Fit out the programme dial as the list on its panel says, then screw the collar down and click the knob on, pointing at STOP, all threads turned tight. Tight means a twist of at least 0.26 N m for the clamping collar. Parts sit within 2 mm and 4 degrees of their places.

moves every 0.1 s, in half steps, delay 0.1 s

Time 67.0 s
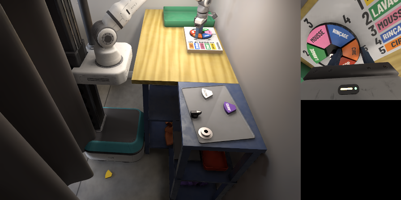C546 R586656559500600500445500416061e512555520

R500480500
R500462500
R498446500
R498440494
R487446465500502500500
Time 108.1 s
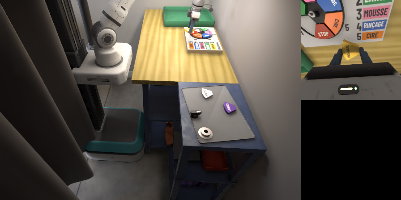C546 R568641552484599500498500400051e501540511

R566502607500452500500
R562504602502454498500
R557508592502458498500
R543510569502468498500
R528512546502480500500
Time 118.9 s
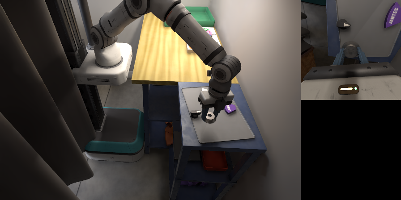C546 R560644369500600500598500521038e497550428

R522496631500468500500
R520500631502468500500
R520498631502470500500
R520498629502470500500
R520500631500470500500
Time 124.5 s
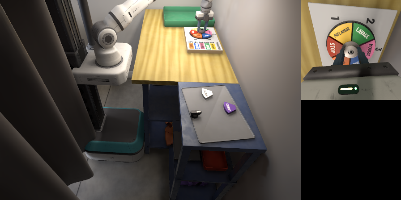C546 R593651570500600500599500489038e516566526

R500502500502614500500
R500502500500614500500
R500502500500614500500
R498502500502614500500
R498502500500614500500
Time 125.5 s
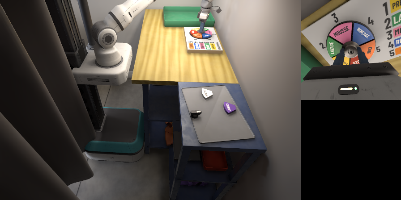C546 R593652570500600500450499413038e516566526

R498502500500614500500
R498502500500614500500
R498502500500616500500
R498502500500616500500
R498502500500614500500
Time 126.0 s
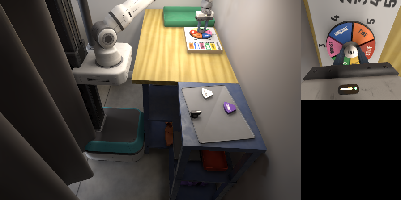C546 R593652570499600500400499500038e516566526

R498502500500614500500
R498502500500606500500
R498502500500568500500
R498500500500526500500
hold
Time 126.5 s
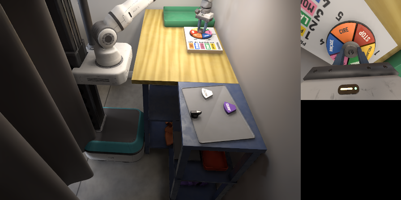C546 R593652570500600500432500573038e516565525

hold
R498502500500498500511
hold
hold
hold
R500498500500492498500
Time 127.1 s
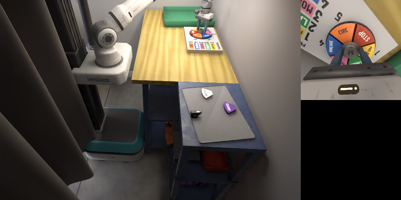C546 R592652570499600500432500573049e516565526

R500496500500454498500
R500496502500412500500
R502496502500390500500
R502498500500386500500
R500498500500386500500
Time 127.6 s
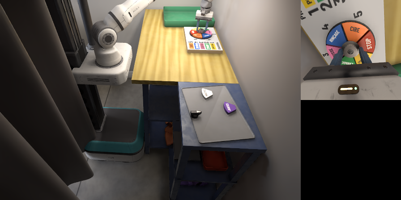C546 R593652571500600500402500518049e516565526

R498498500500386500500
R500500500500386500500
R500500500500386500500
R500500500500386500500
R500500500500386500500
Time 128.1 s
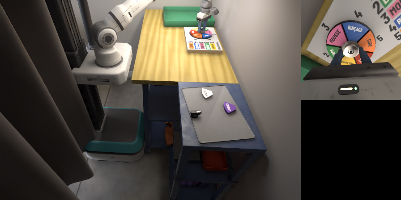C546 R593652570500600500435500424049e516565525

R500500498498386500500
R500500498498386500500
R498498500500386500500
R498498500500386500500
R500500500500386500500
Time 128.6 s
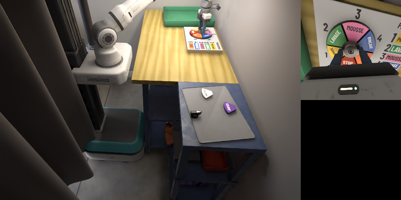C546 R592651570500600500532500405049e516565526

R500500500500386500500
R500500500500386500500
R500498500500386500500
R500500500500386500500
R500500500500386500500
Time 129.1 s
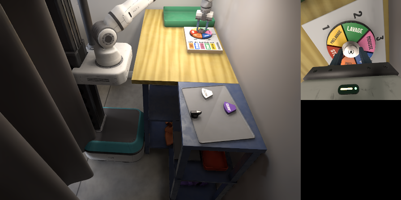C546 R593651570499600500598500480049e516565526

R498500500500386498500
R498500500500386498500
R500500500500386500500
R502500500500386500500
R500500500500386500500
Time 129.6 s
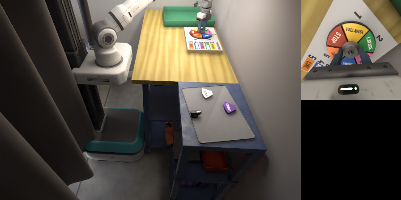C546 R593652570500600500567500575049e516565526

R498498500500386500500
R500500500500386500500
R500502500500392498500
R500500500500432498500
R498498500500474500500
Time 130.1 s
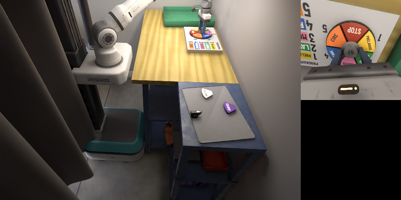C546 R593652570500600500474500597049e516565526

hold
hold
R500498500500502500495
hold
R500500500500500500500
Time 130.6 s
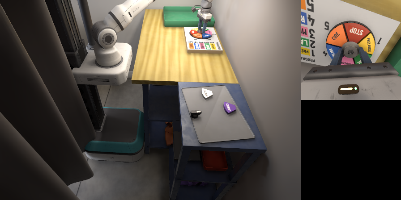C546 R592652570500600500470500595049e516565526

R500500500500500500495
hold
R500500500500500500495
hold
hold
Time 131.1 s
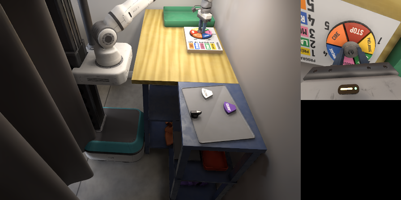C546 R593652570500600500470500595038e516565526

R500500500500508500500
R500500500500546500495
R500500500500588500500
R500500500500610500500
R500500500500614500500
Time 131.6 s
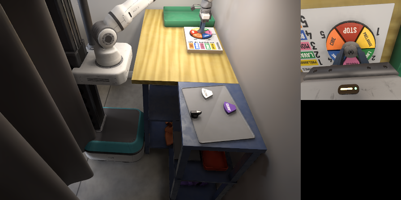C546 R593652570500600500512500599038e516565526

R500500500500614500500
R500500500500614500500
R500500500500614500500
R500500500500614500500
R500500500500614500500
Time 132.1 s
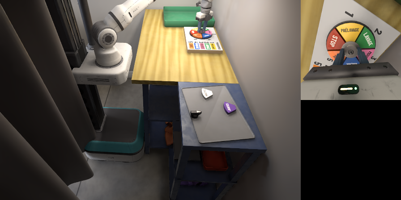C546 R593652570500600500592501540038e516566526

R500500500500614500500
R500500500500614500500
R500500500500614500500
R498500500500614500500
R498500500500614500500
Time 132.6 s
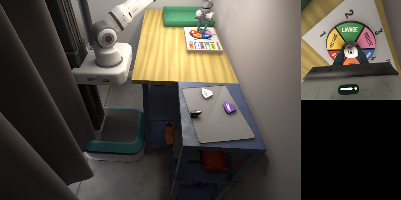C546 R593652570499600500581500441038e516566526

R498500500500614500500
R498500500500614500500
R498500500500614500500
R498500500500614500500
R498500500500614500500
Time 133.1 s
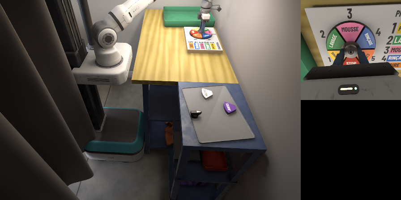C546 R593652570499600500490500401038e516566526

R498500500500614500500
R498500500500614500500
R498500502500614500500
R498500502500614500500
R498500502500614500500
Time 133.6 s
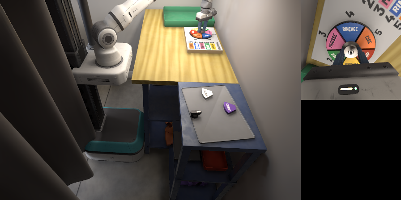C546 R593652570500600500405500468038e516566526

R498500502500614500500
R498500502500614500500
R500500502500614500500
R500500502500608500500
R500500502500568500500
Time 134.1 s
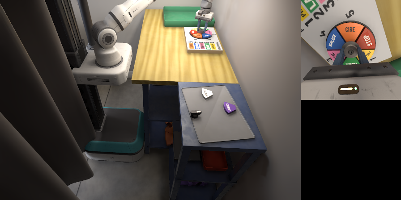C546 R593652570500600500418500557038e516566526

R500500502500526500500
hold
hold
R500500502500500500510
hold
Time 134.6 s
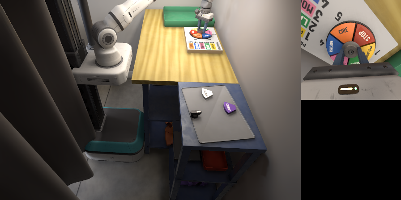C546 R593652570500600500432500573038e516566526

hold
hold
R500498498500492500500
R500498498500452500500
R500498500500412500500
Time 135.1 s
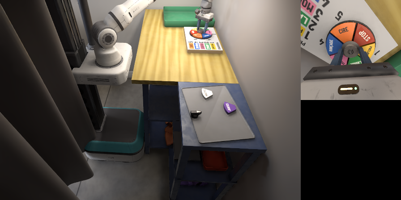C546 R593652570499600500428500569048e516566526

R500500500500390500500
R498500500500386500500
R498498500500386500500
R500496500500386500500
R500498500500386500500
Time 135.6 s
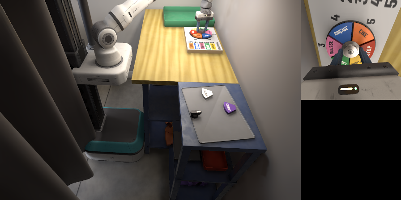C546 R592652570500600499403500477048e516566526

R500500500500386500500
R500500500500386500500
R500500500500386500500
R500500500500386500500
R500498500500386500500
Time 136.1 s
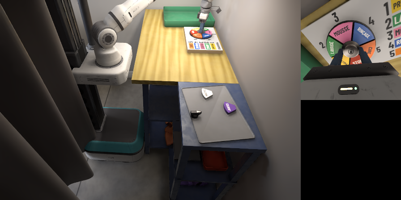C546 R593652570500600500471500404048e516565526

R500498500500386500500
R500500500500386500500
R500500500500386500500
R500500500500388500500
R500500500500388500500
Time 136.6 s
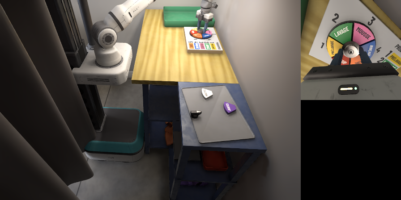C546 R593652570500600500568500426048e516566526

R498500500500386498500
R498500500500386498500
R500500500498394500500
R500500500498432500500
R500502500500474500500
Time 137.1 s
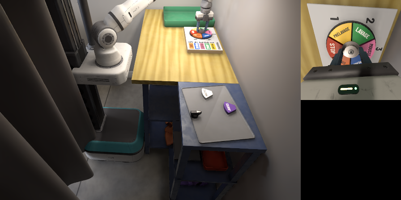C546 R593652570500600500599500515048e516566526

hold
hold
R500500500500500500500
R500498500
R500498500500500500495
hold
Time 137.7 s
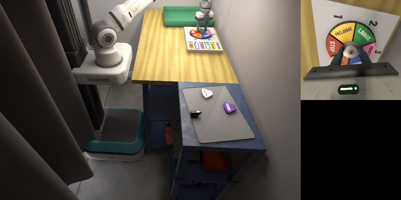C546 R593652570500600500598500520048e516566526

hold
hold
R500500500500500500495
hold
R500500500500500500495
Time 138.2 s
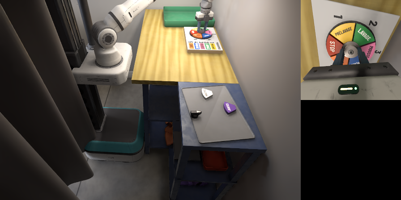C546 R593652570500600500598500520039e516566526

hold
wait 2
R500500500500524500500
R500500500500566500500
R500500500500598500500
R500500500500608500500
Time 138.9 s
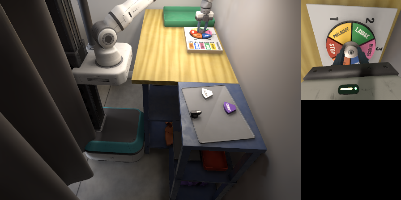C546 R593652570500600500600500498038e516566526

R500500500500610500500
R498500500500610500500
R498500500500610500500
R498500500500608500500
R498500500500608500500
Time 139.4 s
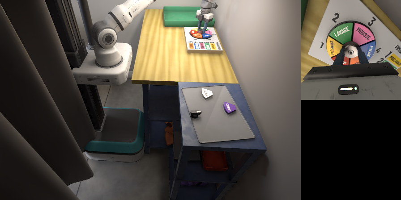C546 R593652570500600500553500415038e516566526

R498500500500610500500
R498500500500610500500
R498500500500610500500
R498500500500610500500
R498500500500610500500
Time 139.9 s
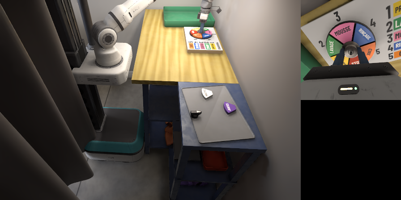C546 R593652570500600500457499410038e516566526

R498500500500608500500
R498500502502608500500
R498500502500586500500
R498498502500544500500
hold
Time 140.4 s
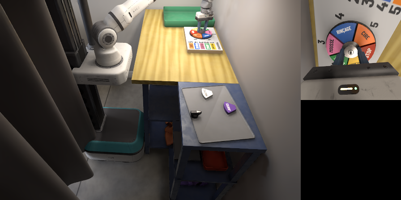C546 R593652570499600500402499481038e516566526

hold
R500498502500520500490
R500498502500538500500
R500498502500530500500
hold
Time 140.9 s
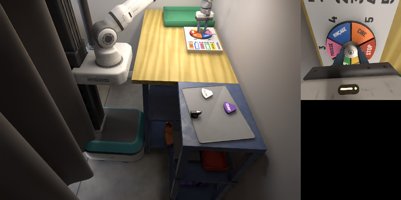C546 R593652570499600499400499500038e516566526

hold
hold
hold
R500498502502522500500
R500498502502538500500
R500498502500530500500
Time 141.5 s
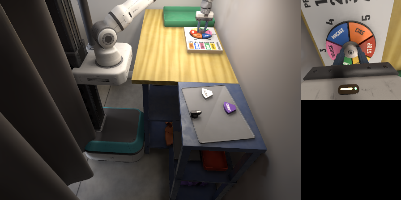C546 R593652570499600500401500511038e516566526

hold
hold
hold
R500498502502520500500
R500498502502538500500
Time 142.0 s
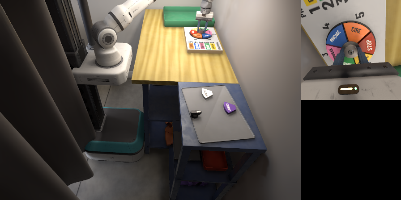C546 R593652570499600499403500524038e516566526

R500498502500530500500
hold
hold
hold
R500498502500524500505
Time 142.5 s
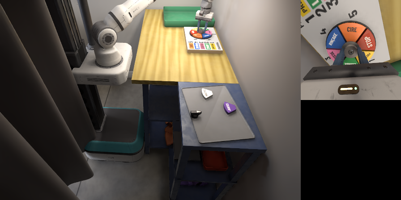C546 R593652570499600500409500542038e516566526

R500498502500550500500
R500498502500560500500
R500498502500556500500
R500498502500534500500
hold
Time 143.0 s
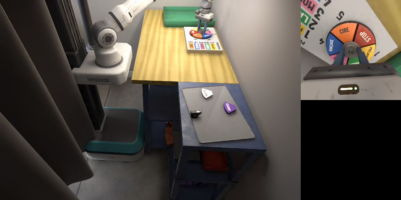C546 R593652570499600500432500573038e516566526

R500498502500502498500
hold
hold
R500498502500498500510
hold
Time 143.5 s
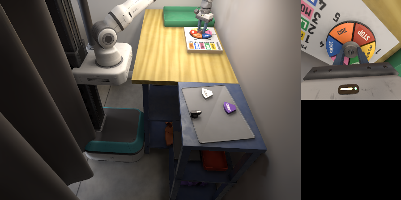C546 R593652570499600500436500577038e516566526

hold
hold
R500500498500494500500
R500500498500458500500
R500500498500418500500
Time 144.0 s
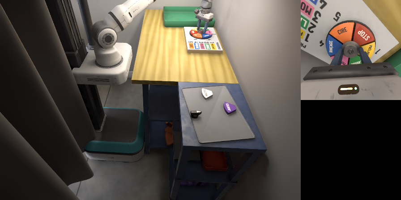C546 R593652570499600499432500574048e516566526

R500498500500398500500
R500498500500396500500
R498500500500396500500
R498500500500402500500
R500500500500436500500
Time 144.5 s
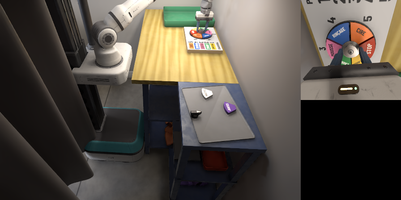C546 R592652570500600499400500491048e516566526

hold
hold
hold
R500500500502500500460
R500500500502500500460
R500498500500500500460
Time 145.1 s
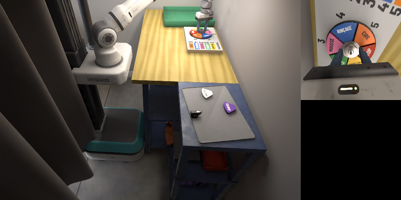C546 R593652570500600500404500472048e516566526

R498498500500500500460
R500498500500500500461
hold
R500498500500512500500
R500498500500532500500
